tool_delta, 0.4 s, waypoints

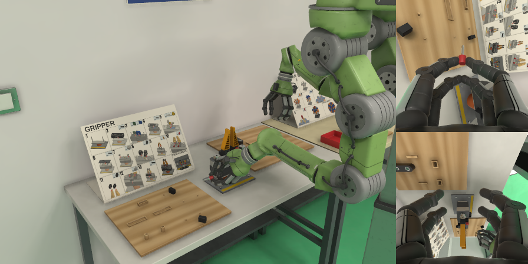R 324 533 1413, -21 97 -15, 59 0 -81, 60, tips 19 -38 146, 18 38 147, -18 38 146, -18 -38 146. L 56 641 1082, -65 68 33, -28 -62 74, 7, tips 18 11 146, 18 -11 146, -18 -5 145, -18 5 145. Base. Camera 762, -1 40 92, 100 2 0

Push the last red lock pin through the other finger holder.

R499500500500500502501t500500500i500500500m500499500r500501500 L423527474472492595493t500477487i500533480m500530480r500470480 B500500500
